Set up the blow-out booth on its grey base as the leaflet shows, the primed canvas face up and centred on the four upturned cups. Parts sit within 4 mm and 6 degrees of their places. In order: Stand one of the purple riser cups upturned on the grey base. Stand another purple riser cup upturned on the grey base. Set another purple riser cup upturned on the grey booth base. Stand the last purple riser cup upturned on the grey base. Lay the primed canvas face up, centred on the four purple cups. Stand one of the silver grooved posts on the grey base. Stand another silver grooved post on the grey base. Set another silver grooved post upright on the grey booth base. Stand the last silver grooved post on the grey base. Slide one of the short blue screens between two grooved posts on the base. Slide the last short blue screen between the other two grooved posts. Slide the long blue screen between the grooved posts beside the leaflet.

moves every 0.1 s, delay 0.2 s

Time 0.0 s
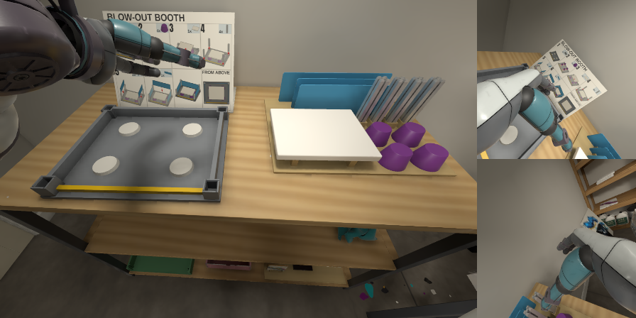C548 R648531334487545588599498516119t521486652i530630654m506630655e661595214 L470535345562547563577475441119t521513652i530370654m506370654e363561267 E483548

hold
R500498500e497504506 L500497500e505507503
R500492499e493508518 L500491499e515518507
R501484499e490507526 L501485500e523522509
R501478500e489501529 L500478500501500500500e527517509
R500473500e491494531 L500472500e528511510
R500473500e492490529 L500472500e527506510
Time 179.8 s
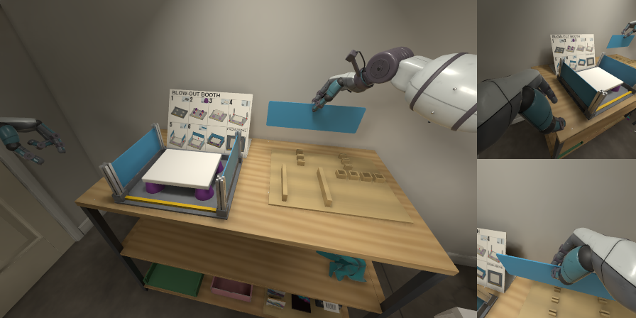C536 R572564429448584514520496598000t521548653i530567654m506568654e648543296 L347586377553583480464500407025t522474654i522410655m509446593e355571268 E491536

R446485502e477494524
R446488502e476494523
R445490502e473494525
R444494502e472495524
R444499501e470499524
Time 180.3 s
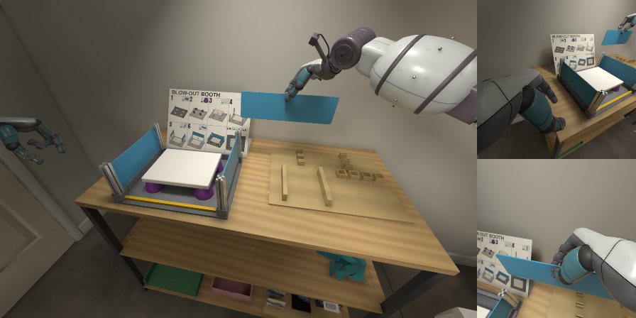C536 R541555430448584514519496598000t521548653i530567654m506568654e636539309 L347586377553583480464500407025t522474654i522410655m509446593e355571268 E491536

R444497502e469496523
R444500502e468496522
R444500502501500500500e466497522
R444498502e463497522
R444500501e463497520
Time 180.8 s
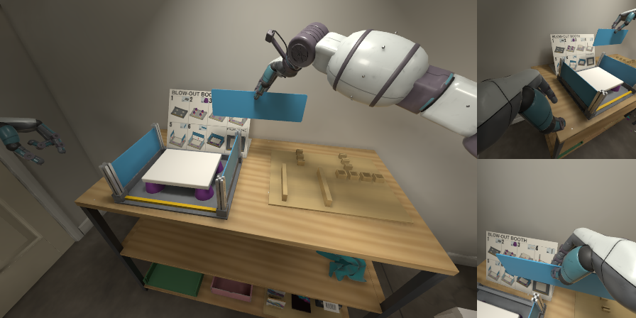C536 R511555431448584514519496598000t521548653i530567654m506568654e619537322 L348586377552583480464500407025t522474654i522410655m509446593e355571268 E491536

R444500501e461496519
R444501501e459497518
R444498502e458496516
R444500501e456497515
R444499501e454496514
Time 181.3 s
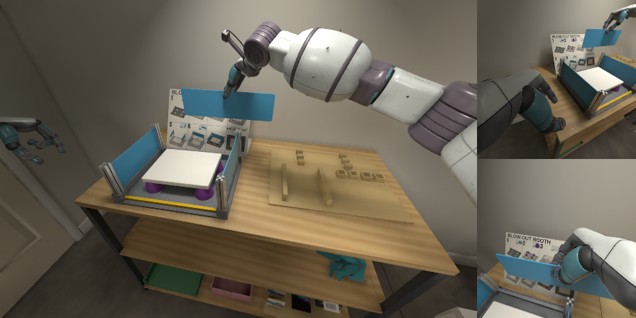C536 R484555432448584514519496598000t521548653i530567654m506568654e597536332 L347586377552583480464500407025t522474654i522410655m509446593e355571268 E491536

R446502501e454497512
R456509502e463502508
R468516501e474506505
R483518501
R493512500
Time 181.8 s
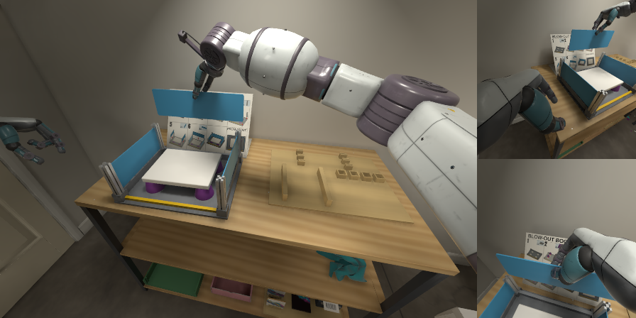C536 R458557433448585514519496598000t521548653i530567654m506568654e576536337 L348586377553583480464500407025t522474654i522410655m509446593e355571268 E491536

R499505500
hold
hold
R500500500
R500501500
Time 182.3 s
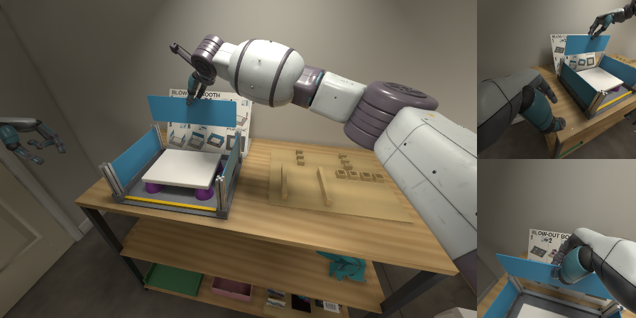C536 R454562433448584514520496598000t521548653i530567654m506568654e575538338 L347586377553583480464500407025t522474654i522410655m509446593e355571268 E491536

R500505501500501499500
R499509501499502498500
R499511500
R500509500
R501508500
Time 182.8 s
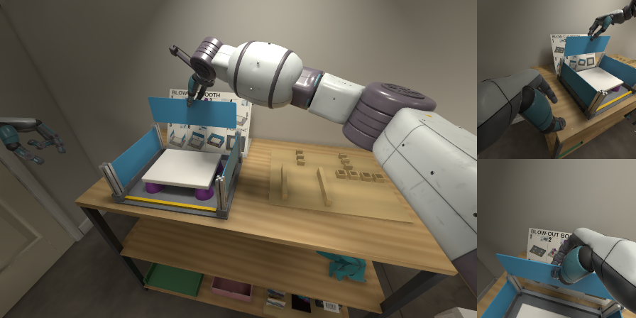C536 R454565433450585514521496598000t521548653i530567654m506568654e573539338 L347586377552583480464500407025t522474654i522410655m509446593e355571268 E491536

R501507500
R500505500
R500502500
hold
hold
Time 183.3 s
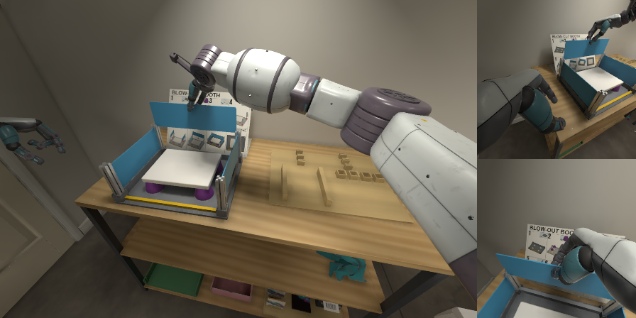C536 R454568433450585514521496598000t521548653i530567654m506568654e574541338 L348586377553583480464500407025t522474654i522410655m509446593e355571268 E491536

R500509500e501502500
R500519500e501508500
R500526500e501513500
R500526500e503512499
R501528500e503513499
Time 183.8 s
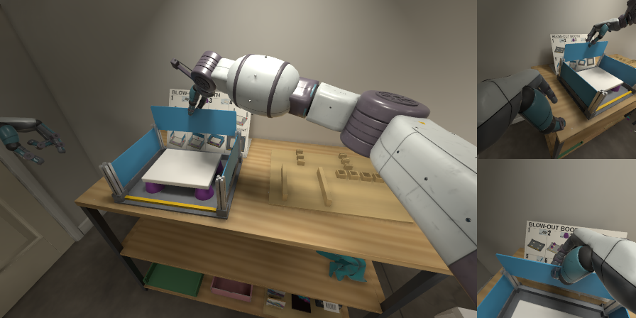C536 R454575433450585514521496598000t521548653i530567654m506568654e574543338 L347586377553583480464500407025t522474654i522410655m509446593e355571268 E491536

R500527500e501514499
R500528500e501513499
R500527500501500500500
R500526500
R500521500
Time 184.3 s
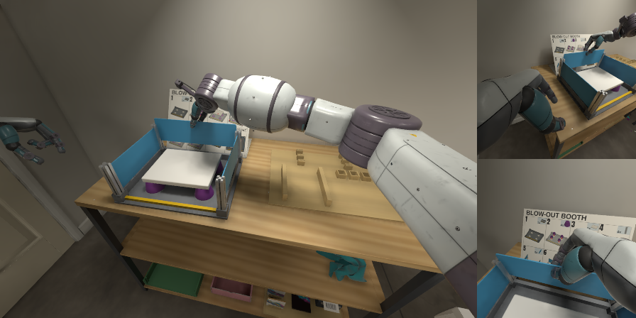C536 R455591433450585515521496598000t521548653i530567654m506568654e575550337 L348586377553583480464500407025t522474654i522410655m509446593e355571268 E491536

R500515500
R500511499
hold
hold
R500501500
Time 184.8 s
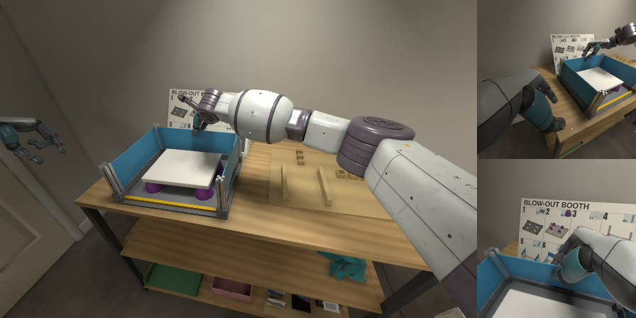C536 R454597433450585515521495598000t522548653i530567654m506568654e575555337 L347586377553583480464500407025t522474654i522410655m509446593e355571268 E491536

hold
Rt500506498i500496499
Rt500502500i500499500m500499500
Rt500499500i500501500m500501500
hold
Rt500499500i500501500m500501500
Rt500499500i500501500m500501500
Rt500497500i500503500m500503500
Rt500493500i500507500m500507500
Ri500507500m500507500
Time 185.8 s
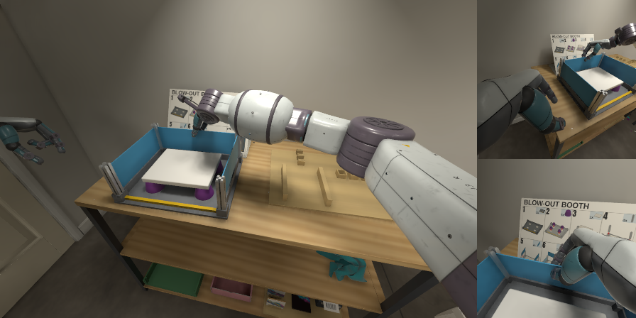C536 R454597433450585515521495598004t521545653i530570655m505570654e575555337 L348586377553583480464500407025t522474654i522410655m509446593e355571268 E491536

hold
hold
hold
R500498500
R503489499e504492500
R507479498e508486500
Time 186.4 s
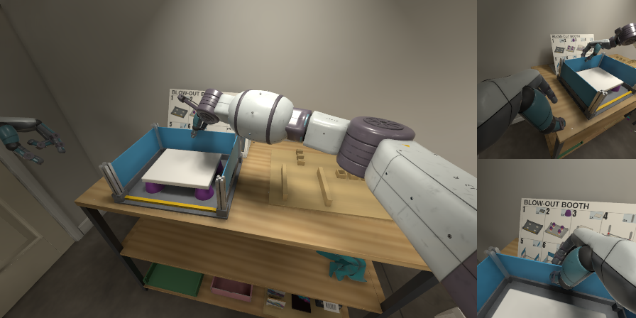C536 R454597433450585515521495598017t521539653i530576655m505577654e575555337 L348586377553583480464500407025t522474654i522410655m509446593e355571268 E491536

R509468497e510482500
R509462496e509481500
R507455493500501499500e507477500
R506453487t500498500i500502500m500502500e509476499
R512465473t500494500i500506500m500505500e521483496
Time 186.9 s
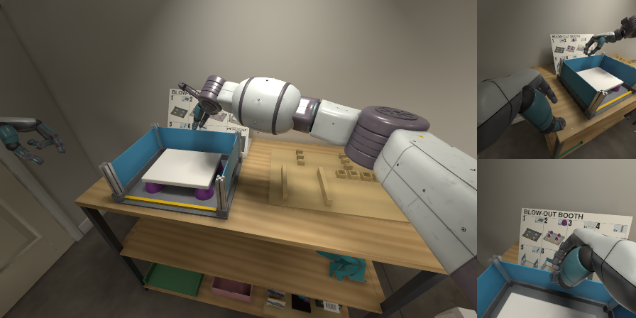C536 R458582432450585515521495598017t521539653i530577655m505577654e579545337 L348586377553583480464500407025t522474654i522410655m509446593e355571268 E491536

R520481460t500491500i500509500m500508500e534491492
R525491452500500500500t500489500i500510500m500510500e540496489
R526493451t500489500i500511500m500511500e539497488
R525494451t500489500i500511500m500511500e537497487
R524495451t500491500i500509500m500509500e536497486
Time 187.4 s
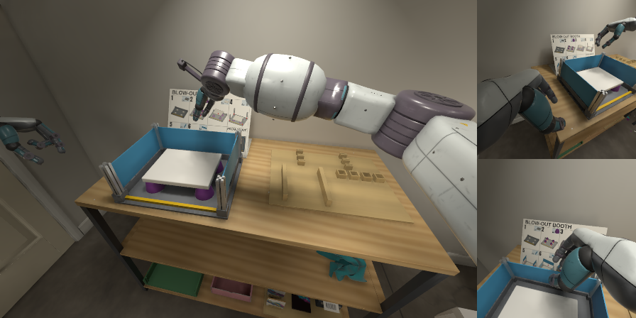C536 R467569414451585517523494597038t521529653i530587655m505587654e596541332 L347586377553583480464500407025t522474654i522410655m509446593e355571268 E491536

R523494453e532496486
R522496456e527497487
R517495466e522496489
R512498477
R505500489
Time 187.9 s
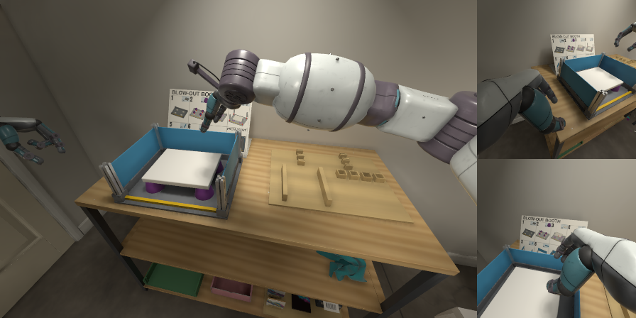C536 R479566390451585517523494597059t521518653i530598655m505598654e612539325 L347586377553583480464500407025t522474654i522410655m509446593e355571268 E491536

R501501497
hold
hold
hold
hold
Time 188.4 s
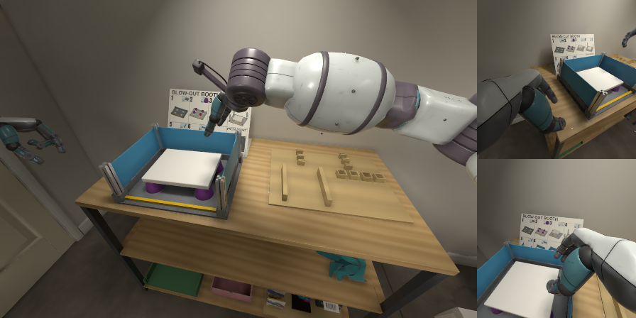C536 R481565385451586516522495597059t521518653i530598655m505598654e614539324 L348586377553583480464500407025t522474654i522410655m509446593e355571268 E491536

hold
hold
hold
hold
hold
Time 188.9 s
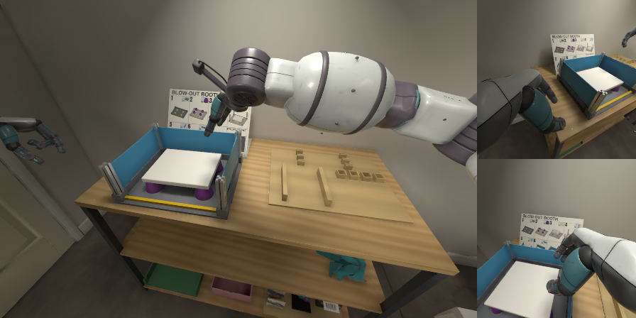C536 R481565385451586516522495597059t521518653i530598655m505598654e614539324 L348586377553583480464500407025t522474654i522410655m509446593e355571268 E491536

hold
hold
hold
hold
hold
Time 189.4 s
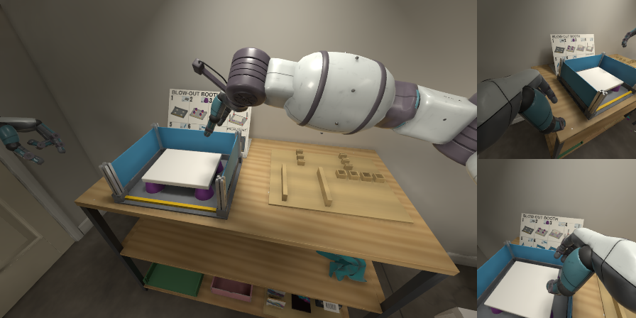C536 R481565385451586516522495597059t521518653i530598655m505598654e614539324 L347586377553583480464500407025t522474654i522410655m509446593e355571268 E491536

done
